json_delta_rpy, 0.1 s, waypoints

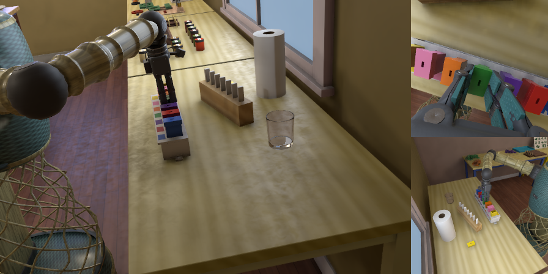R 648 -102 123, 5 11 -99, 15 -98 -11, 30. Camera 802 -1383 604, -3 89 -45, 99 -2 -11

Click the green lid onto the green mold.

{"arm": {"position": {"x": 0.2, "y": 0.2, "z": -4.7}, "rotation": {"roll": -6.0, "pitch": 2.5, "yaw": -0.1}, "grip": 0.18}}
